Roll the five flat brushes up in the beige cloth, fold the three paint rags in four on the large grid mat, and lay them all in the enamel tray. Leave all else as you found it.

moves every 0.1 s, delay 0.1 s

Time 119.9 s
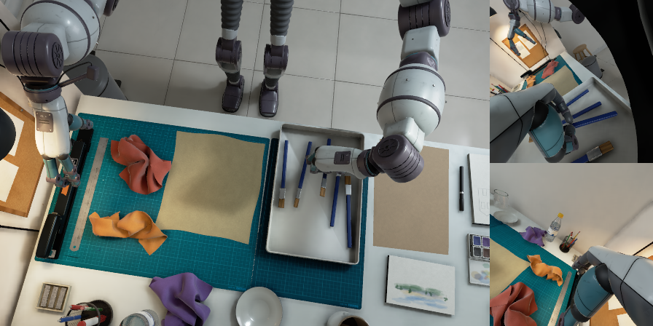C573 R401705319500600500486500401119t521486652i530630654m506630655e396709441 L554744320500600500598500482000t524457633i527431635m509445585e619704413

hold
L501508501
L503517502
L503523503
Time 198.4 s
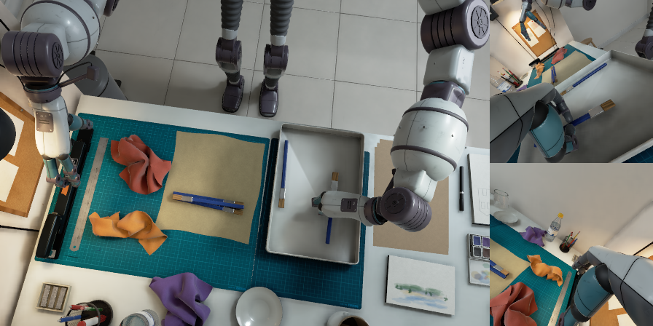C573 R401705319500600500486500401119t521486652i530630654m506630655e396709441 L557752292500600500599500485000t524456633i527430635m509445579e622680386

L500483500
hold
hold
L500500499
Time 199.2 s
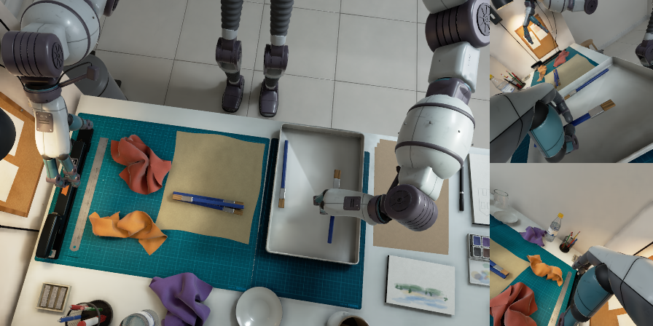C573 R401705319500600500486500401119t521486652i530630654m506630655e396709441 L557746292500600500599500485000t524456633i527430635m509445579e623678386

L478486501499483500500
L476489501499482500500
L472492501500482500500
L470493501500482501500
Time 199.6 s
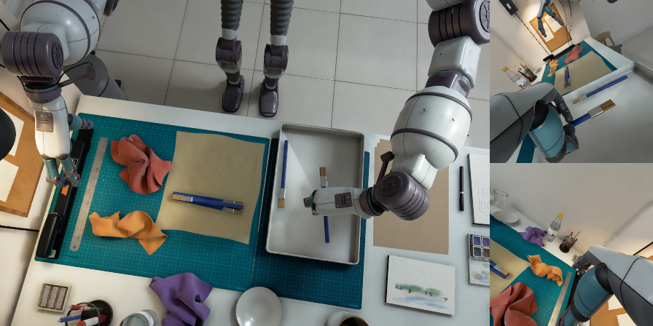C573 R401705319500600500486500401119t521486652i530630654m506630655e396709441 L551742293500600500600500503000t524456633i527430635m509445579e626679389

L467494501499483501500e500504503
L466494501499483501500
L464495502499483500500
L463496502499482500500
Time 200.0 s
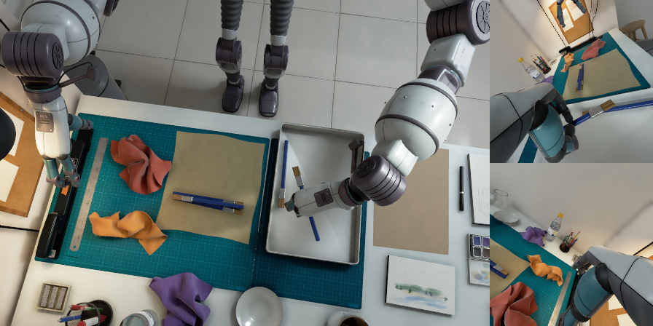C573 R401705319500600500486500401119t521486652i530630654m506630655e396709441 L537739293500600501595499532000t524456633i527430635m509445579e626681390

L461497502499482500500
L461498502499483501500
L460499502499483500500
L461500502499483500500t501495499i501506497m500499500
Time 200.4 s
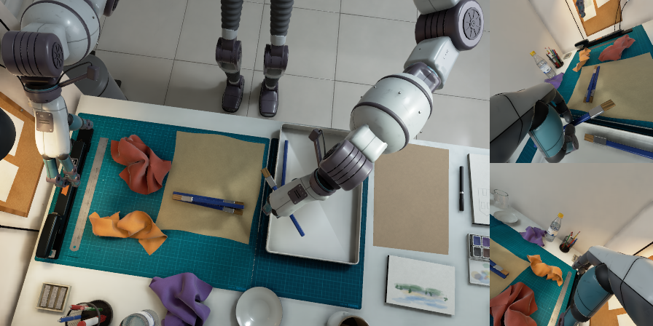C573 R401705319500600500486500401119t521486652i530630654m506630655e396709441 L521738294500600501584500554000t524456633i527430635m509445579e620686390

L460501502499483500500
L461502502499482500500
L461502502499482500500
L462503501499482499500
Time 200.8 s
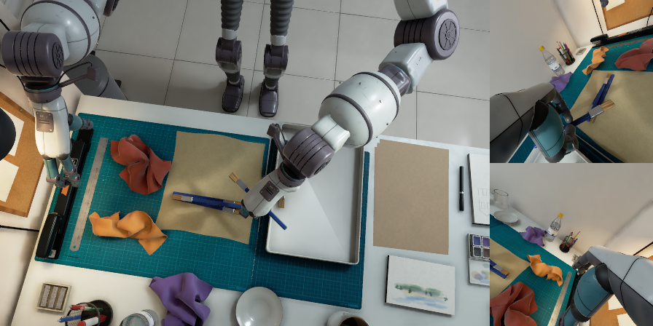C573 R401705319500600500486500401119t521486652i530630654m506630655e396709441 L505738295500600501568500574000t524456633i527430635m509444579e609692389

L463506502499483499500
L464507502499483499500e462514499
L467508502500482499500
L469507501499482499500
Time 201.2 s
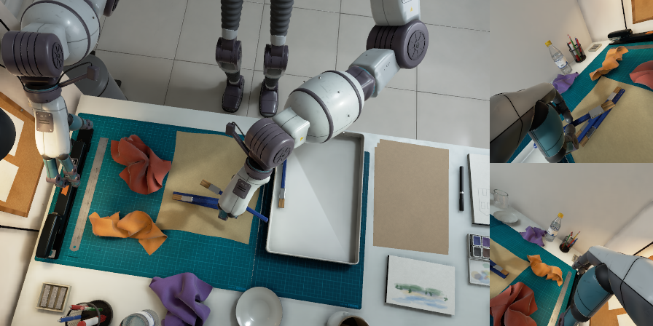C573 R401705319500600500486500401119t521486652i530630654m506630655e396709441 L491739295499600501550500587000t524456634i527430635m509444579e593699388

L471510502499483499500
L474512502499483499500
L477514502500483499500
L481517502500483499500
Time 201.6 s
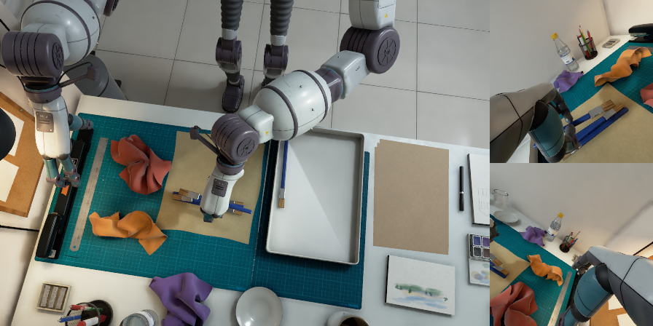C573 R401705319500600501486501401119t521486652i530630654m506630655e396709441 L479743295499600500527500596000t524456634i527430635m509444579e577704389

L488517501499489499500
L496516501
L501516500
L501514500
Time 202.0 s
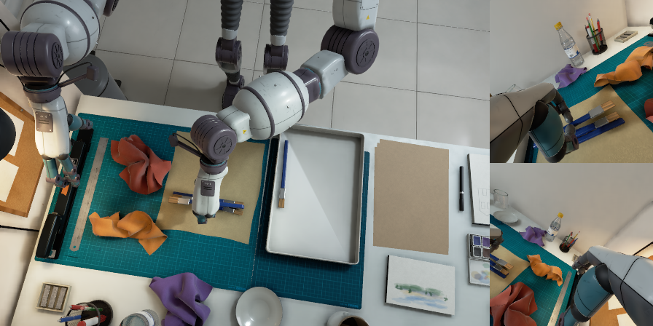C573 R401705319500600500486500401119t521486652i530630654m506630655e396709441 L472750296499600500508500600000t524456634i527430635m509444579e568707392

L500509500
hold
hold
hold
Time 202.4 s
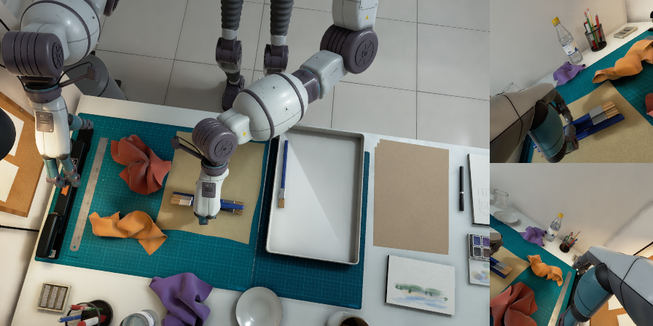C573 R401705319500600500486500401119t521486652i530630654m506630655e396709441 L472753296500600500508500600000t524456634i527430635m509444579e567708392

Lt501496498i501504498
Lt500499499i500501499
Lt500501500i500499500
hold
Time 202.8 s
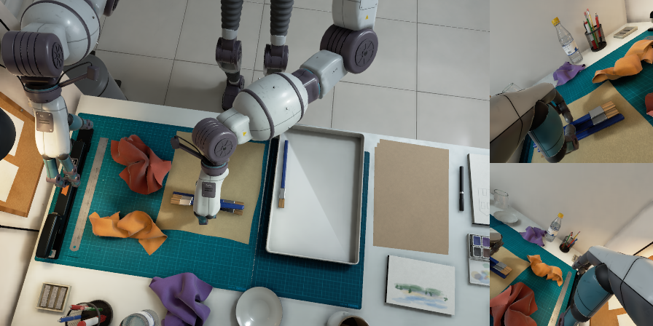C573 R401705319500600500486500401119t521486652i530630654m506630655e396709441 L472753296500600500508500600000t525456633i527430635m509444579e567708393

Lt500502500i500498500
Lt500502500i500498500m500500501
Lt500504500i499494500m500501506
Lt500504500i499494500m500500507
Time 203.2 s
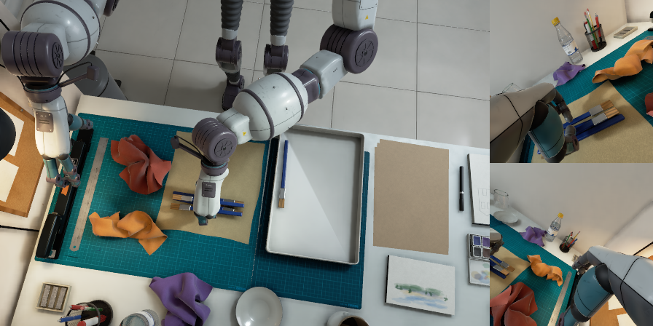C573 R401705319500600500486500401119t521486652i530630654m506630655e396709441 L472753296500600500508500600001t524458633i527429635m509444579e567708393

Lt500502500m500500507
Lm500500507
Lm500501506
Lm500501505
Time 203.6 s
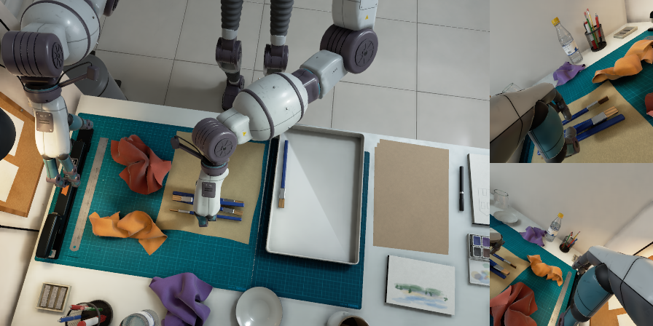C573 R401705319500600500486500401119t521486652i530630654m506630655e396709441 L472753296500600500508500600007t524461633i526423635m509445589e567708393

Lm500500502
Lm500500501
hold
Lt500502500i500498500m500500501
L500496500t500503500i500497500e502497496
L500492500t500502500i500499500
L500488500t500504500i499496500
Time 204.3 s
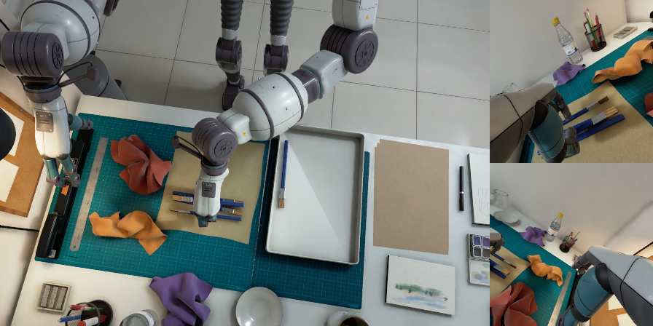C573 R401705319500600500486500401119t521486652i530630654m506630655e396709441 L472753296500600500508500600009t524462633i526421635m509445593e568708392

L501488500501501500500t500501500i500499500
L505483501501506500500t500504500i499496500
L510479502500511500500t500507500i499494500
L515480504500513500500t500509500i499490500
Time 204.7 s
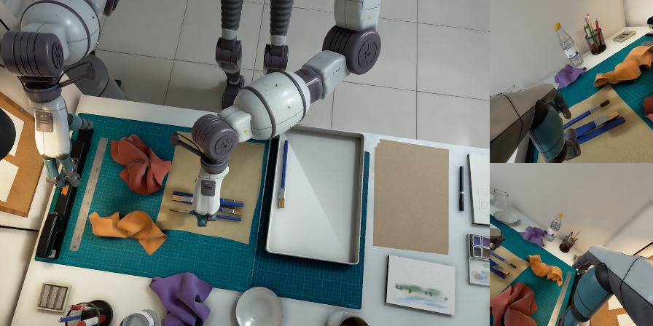C573 R401705319500600500486500401119t521486652i530630654m506630655e396709441 L473747296500600500511500599013t524465633i526418635m509445593e570706391

L516484505500514500500t499510503i498489503
L517487506501514500500t498511509i498490508
L518489506501514500500t496511514i497493512
L520490506501514500500t498510515i498490515
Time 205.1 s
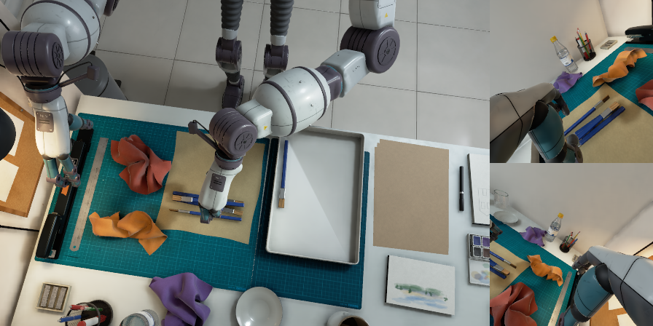C573 R402705319500600500486500401119t521486652i530630654m506630655e396709441 L479740298500600499530500595031t523477637i524405639m509445593e581704389

L522491507501514501500t500511511e534489499
L523492507501514501500t503511506i500489506
L524494507501515501500t502510502i500489502
L524495507501515500500t500510500i500488500
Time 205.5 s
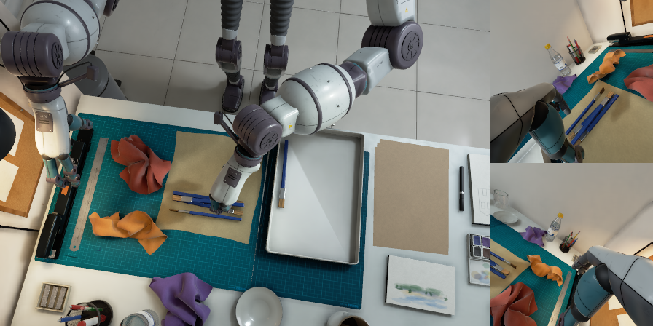C573 R401705319500600500486500401119t521486652i530630654m506630655e396709441 L488736301500600500548500587052t522492653i521393654m509445593e594700389

L525495508501514500500t500511500i500489500
L525496508501514501500t498512500i500492500
L526497508501514501500t499511499i500491498
L527498508501514500500t499508498i500493498
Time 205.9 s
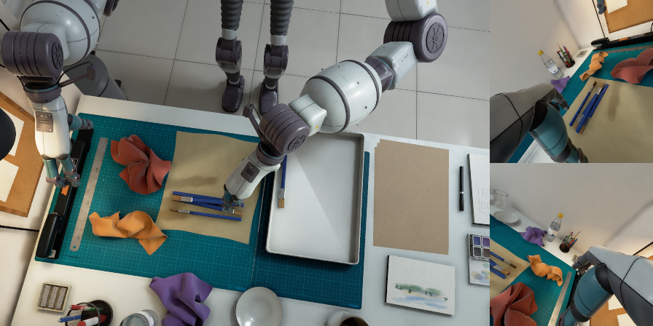C573 R401705319500600500486500401119t521486652i530630654m506630655e396709441 L498734304500600499565500576074t522506654i521377655m509445593e607695391

L527499508501514500500
L527501508501514500500
L527501508501514501500t500501500
L527501508501514501500
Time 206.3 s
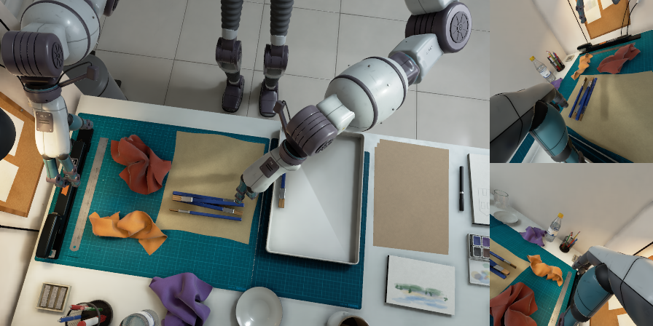C573 R401705319500600500486500401119t521486652i530630654m506630655e396709441 L508734308501600499579500561085t521513652i521370653m509445593e619690393

L527502508501514500500
L526503508501514500500
L525504508501514500500
L525504508501514500500
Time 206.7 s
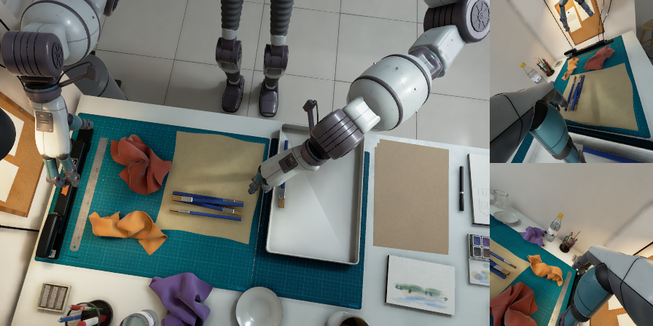C573 R401705319500600500486500401119t521486652i530630654m506630655e396709441 L518734311500600499589500546086t521514652i521370653m509445593e628684396

L524504507501514500500
L523505507501514500500
L522505507501514500500
L521506507501514500500
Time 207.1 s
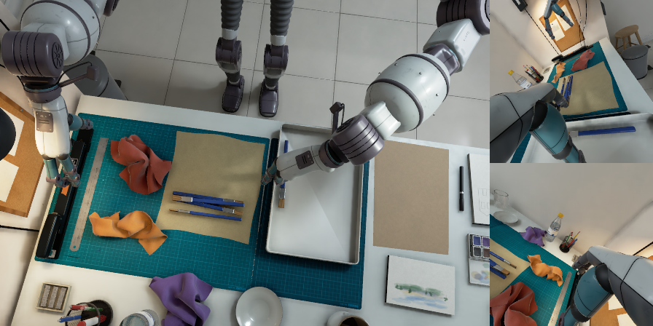C573 R401705319500600500486500401119t521486652i530630654m506630655e396709441 L529736314500600499597500525086t521514652i521370653m509445593e634681398

L520506506501514500500
L518507506501514500500
L517507504501514499500
L514509504501514499500
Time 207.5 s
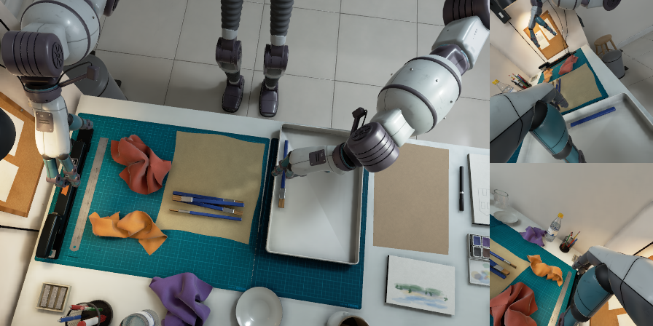C573 R401705319500600500486500401119t521486652i530630654m506630655e396709441 L536738317500600500600500507086t521514652i521370653m509445593e637679400

L512510504500513500500e499497496
L507507503500508500500
hold
L500500500
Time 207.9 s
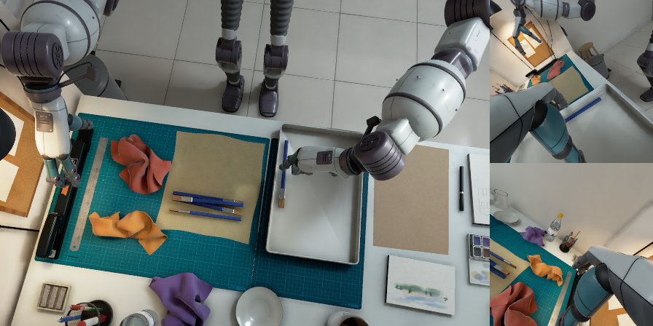C573 R401705319500600500486500401119t521486652i530630654m506630655e396709441 L542742319499600499599501488086t521514652i521370653m509445593e637678399

hold
L500501500
L499507500
L498514500
L497518500
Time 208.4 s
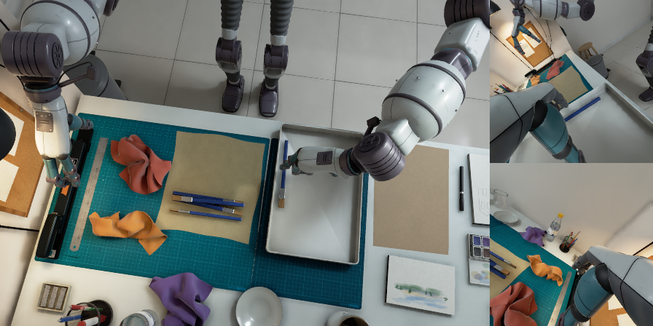C573 R401705319500600500486500401119t521486652i530630654m506630655e396709441 L542743319500600500599500487086t521514652i521370653m509445593e637678399

L497517499
L498513500
L499509500
L501506500
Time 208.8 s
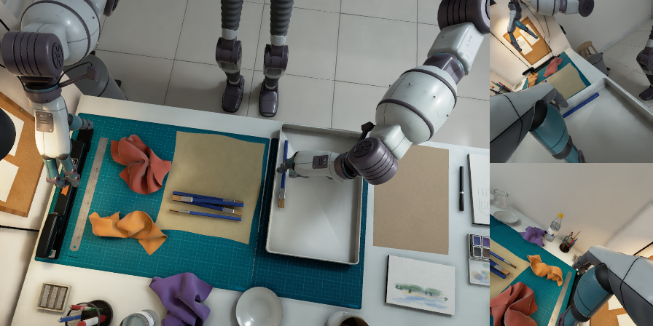C573 R401705319500600500486500401119t521486652i530630654m506630655e396709441 L541749318500600500599500487086t521514652i521370653m509445593e634681399

L501505500
L500505500
L500505500
L504504500
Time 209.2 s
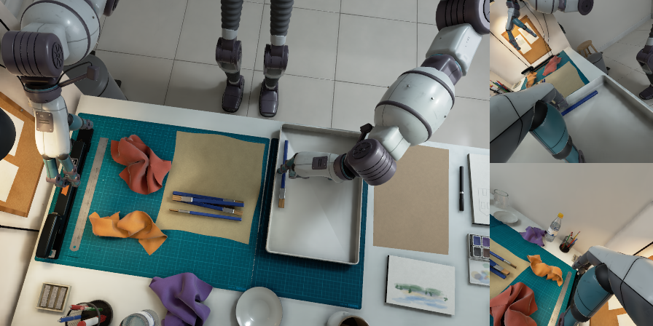C573 R401705319500600500486500401119t521486652i530630654m506630655e396709441 L541752318500600500599500487086t521514652i521370653m509445593e634682399

L508502499
L512501498
L513500498
L514500498
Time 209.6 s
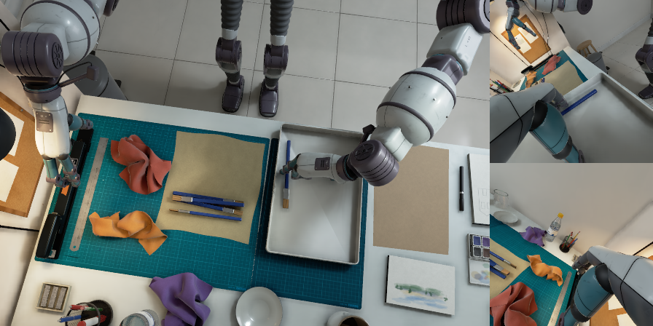C573 R401705319500600500486500401119t521486652i530630654m506630655e396709441 L544753318500600500599500487086t521514652i521370653m509445593e635682400

L513500498
L513501499
L513500499
L514500499
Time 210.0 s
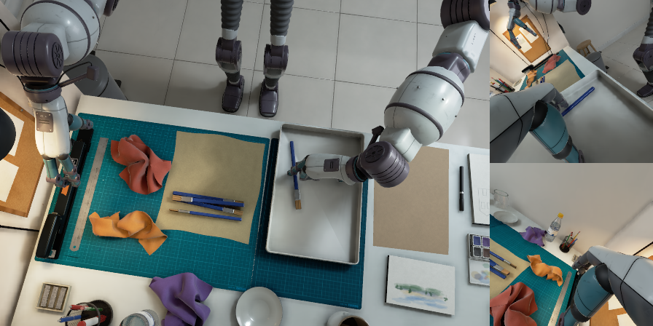C573 R401705319500600500486500401119t521486652i530630654m506630655e396709441 L549753317500600500599500487086t521514652i521370653m509445593e637680401

L513500498
L508501499
L503500500
hold
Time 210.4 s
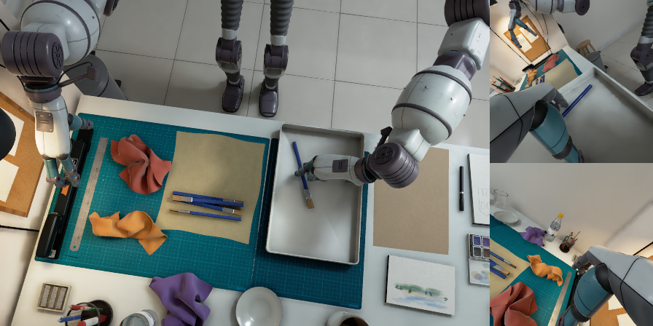C573 R401705319500600500486500401119t521486652i530630654m506630655e396709441 L554753317500600500599500487086t521514652i521370653m509445593e638679402

hold
L499493500
L498486500
L498481499
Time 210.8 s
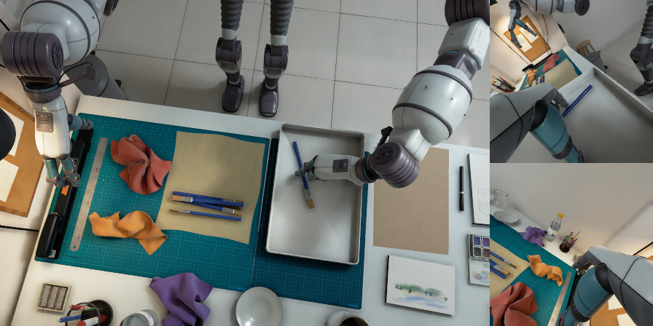C573 R401705319500600500486500401119t521486652i530630654m506630655e396709441 L554753317500600500599500487086t521514652i521370653m509445593e639679402

L498483500t500498501i500502501
L496488500t500495502i500505502e502494495
L493494500t500492501i500508502
L492497500t500490501i500510501
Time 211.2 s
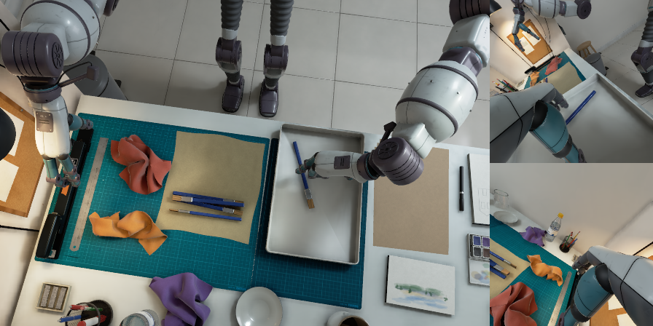C573 R401705319500600500486500401119t521486652i530630654m506630655e396709441 L553746317500600500599500487083t521512652i521372653m509445593e640677402

L492497500t500490500i500509500
L492497500t500490500i500507499
L492497500t500490500i500508499
L492497500t500490500i500509500
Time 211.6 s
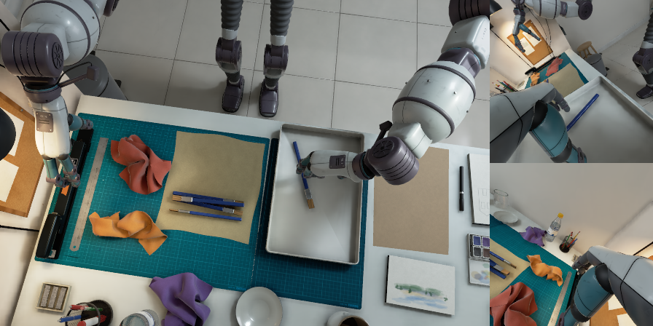C573 R401705319500600500486500401119t521486652i530630654m506630655e396709441 L550744317500600500599500487063t522499653i521386655m509445593e639677400

L491497500t500490496i500510496
L491497500t501490490i501510490
L492497500t502490485i502510485
L494499500t502493487i503509485
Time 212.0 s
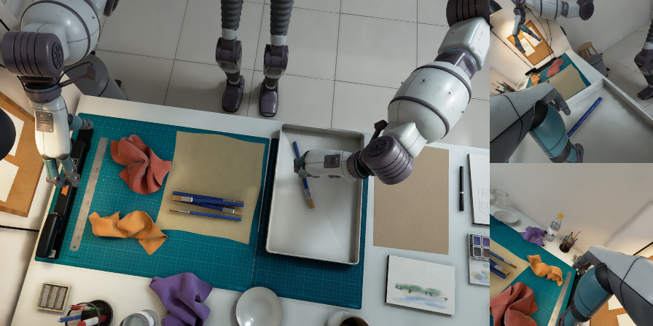C573 R401705319500600500486500401119t521486652i530630654m506630655e396709441 L546743317500600500599500487042t522485650i522399650m509445593e638677399

L495502501t501494489i502509490
L496504501t501493494i502509496
L496504501t500491496i501510499
L496503500t500490499i501505500
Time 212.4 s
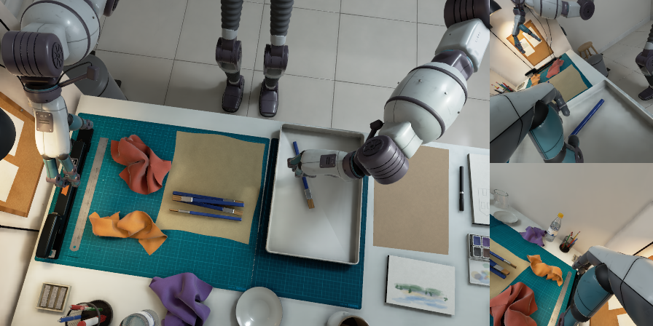C573 R401705319500600500486500401119t521486652i530630654m506630655e396709441 L544743317500600500599500487029t524477635i525410635m509445593e637678399

L496503500i501505500
L496503500t500494500i500504500
L496503501t500502500i500501500
L496503500t500502499i500503499m500500498
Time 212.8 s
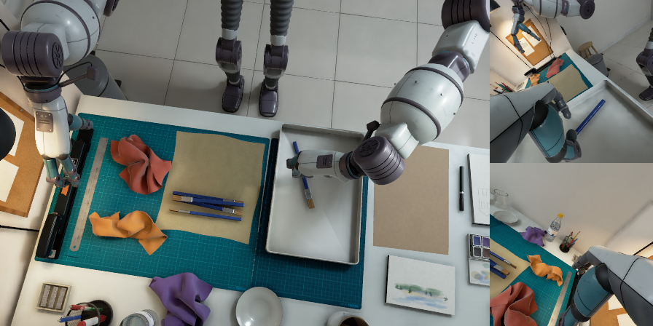C573 R401705319500600500486500401119t521486652i530630654m506630655e396709441 L542745317500600500599500487013t524466633i526419635m509445593e635679398

L496503500t500502500i500501500m500501500
L496503500t500496500m500501500
L496502501m500500501
Lt500498500
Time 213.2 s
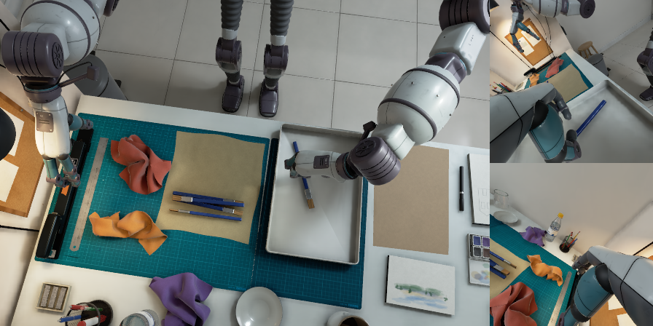C573 R401705319500600500486500401119t521486652i530630654m506630655e396709441 L541746317500600500599500487013t524467633i526421635m509446593e634680398

L499500500t500500499i500503499m500500499
Lt500501500i500501500m500499500
Lm500499500
L500501500t500499501m500500501
L500505501500495500500t500499500
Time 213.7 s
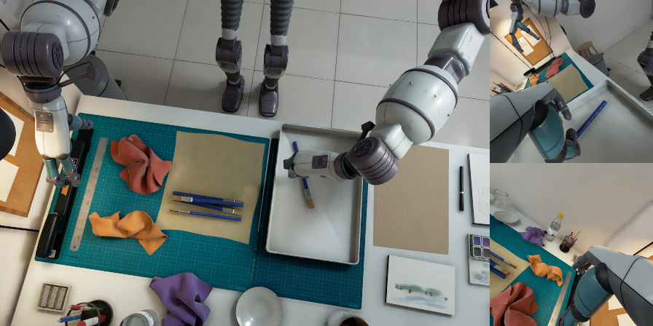C573 R401705319500600500486500401119t521486652i530630654m506630655e396709441 L540746318500600500599500487011t524465633i526422635m509445593e634680398

L500510502500489500500t500497499i500502499m500501499
L501512503500485500500t500498500i500499500m500500499
L501512503500485500500m500499500
L500512502500485500500m500500501
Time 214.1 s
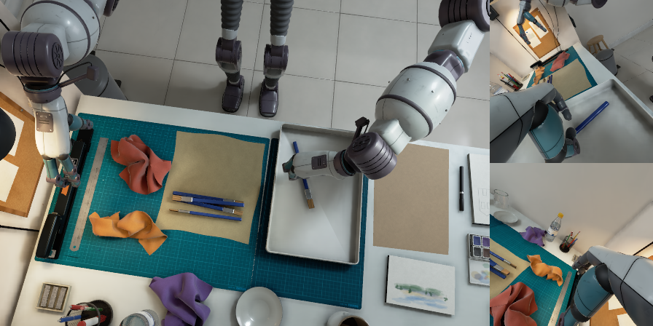C573 R401705319500600500486500401119t521486652i530630654m506630655e396709441 L540750318500600500600500500008t524463633i526423635m509446592e636681401

L499512502499486500500
L500511501499491500500
L501511501
L500510500
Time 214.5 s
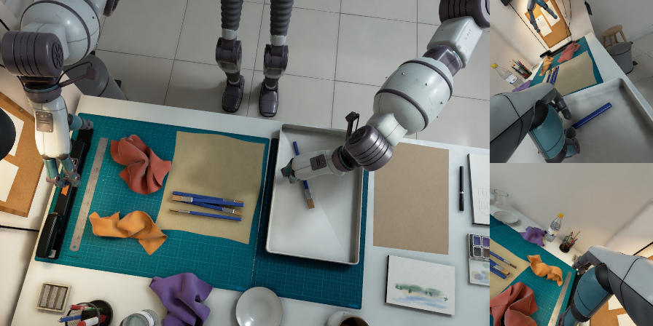C573 R401705319500600500486500401119t521486652i530630654m506630655e396709441 L540755319500600500598500519008t524462634i526421635m509446593e638683405

L500510500
L500507500
hold
hold
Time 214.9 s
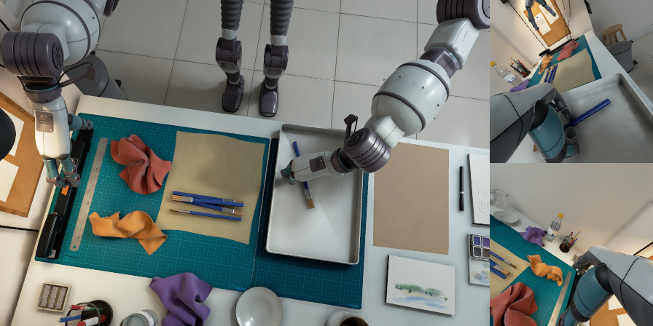C573 R401705319500600500486500401119t521486652i530630654m506630655e396709441 L540758319500600500598500519008t524462634i526421635m509446593e637685406

hold
Lt500496500i500503501
Lt500495500i500505501
Li501505500
Lt500497500i501506500
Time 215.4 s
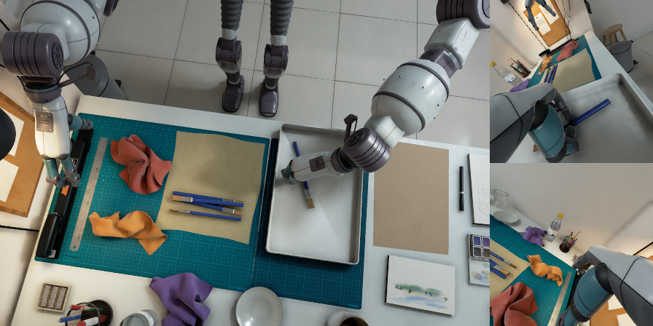C573 R401705319500600500486500401119t521486652i530630654m506630655e396709441 L540758319500600500598500519004t524459633i526423636m509446593e637685406

Lt500498500i501506500
Lt500497500i500505500
Lt500501499i500501499
Lt500499498i500502498m500500498
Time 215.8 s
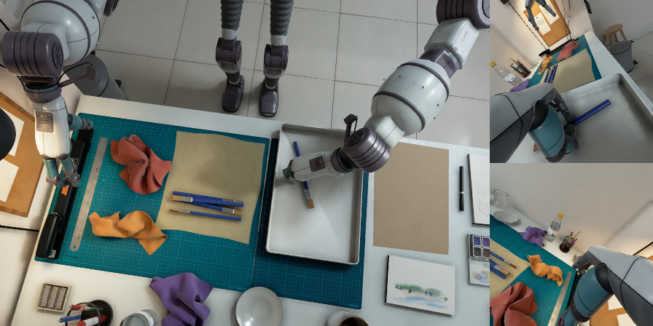C573 R401705319500600500486500401119t521486652i530630654m506630655e396709441 L540758319500600500598500519000t524457634i527429636m509446593e637685406

Lt501496497i501504497m500501496
hold
Lt501494498i501505498m500500496
Lm500500496
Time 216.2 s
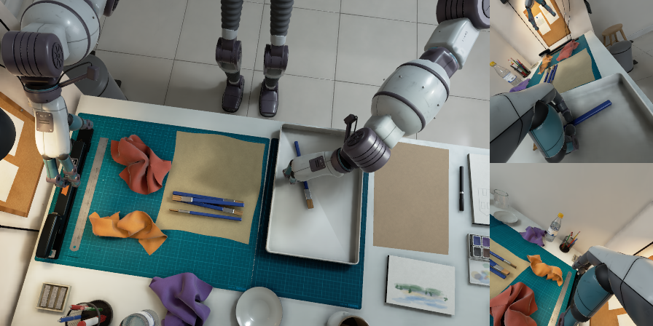C573 R401705319500600500486500401119t521486652i530630654m506630655e396709441 L540758319500600500598500519000t524457632i527430635m509447590e637685406

Lm500500496
Lm500500496
Lm500500496
L500498500
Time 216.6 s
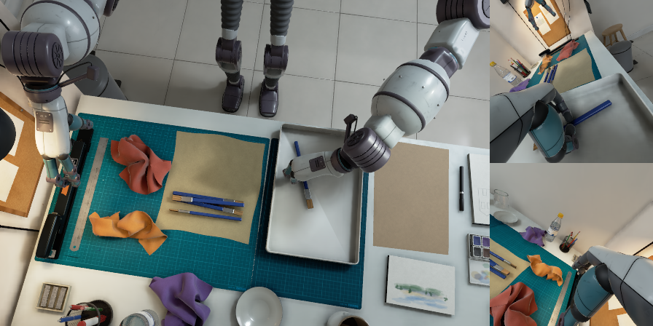C573 R401705319500600500486500401119t521486652i530630654m506630655e396709441 L540758319500600500598500519000t524456633i527430636m509446585e637685406

L500494500i501506497m500500496e503495498
L500491500
L500490500
L500490500m500498498
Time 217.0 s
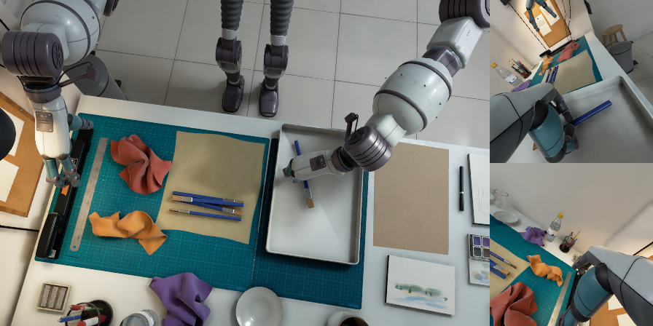C573 R401705319500600500486500401119t521486652i530630654m506630655e396709441 L540756319500600500598500519000t524456633i527430636m509446580e638683405

L500489499
L500486500
L500480500
L500480500
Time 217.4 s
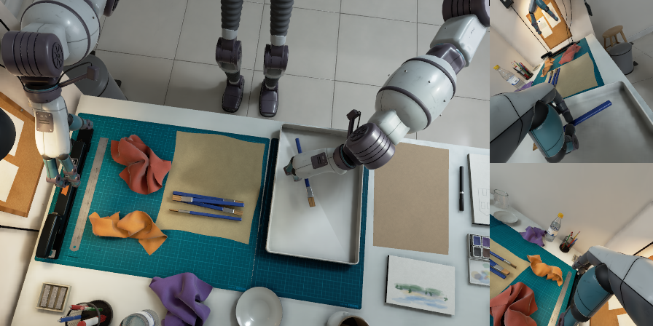C573 R401705319500600500486500401119t521486652i530630654m506630655e396709441 L540752319500600500598500519000t524456633i527430636m509444578e639682405

L500489500
hold
hold
hold
